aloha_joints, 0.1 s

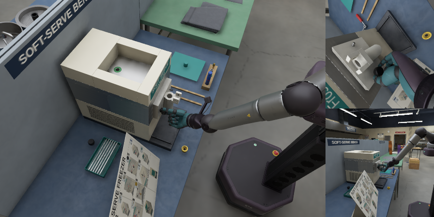R joints -60 83 -30 77 -90 21 -47, 654 282 254, 100 8 -1, 2 -33 -94, 17, tips 16 24 124, 15 67 125, 6 45 71, -10 42 62, -21 41 56. Torso joints 900. Base. Camera 443 847 1188, 20 -51 -83, -90 -43 4
[-1.044, 1.441, -0.532, 1.341, -1.574, 0.361, -0.817, 0.18, 0.016, 0.024, 0.124, 0.015, 0.067, 0.125, 0.006, 0.045, 0.071, -0.010, 0.042, 0.062, -0.021, 0.041, 0.056, 0.900, 0.000, 0.000, 0.000]

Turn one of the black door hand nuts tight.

[-1.045, 1.442, -0.533, 1.341, -1.576, 0.360, -0.814, 0.23, 0.011, 0.021, 0.124, 0.019, 0.071, 0.125, 0.006, 0.045, 0.070, -0.010, 0.041, 0.061, -0.021, 0.041, 0.055, 0.900, 0.000, 0.000, 0.000]
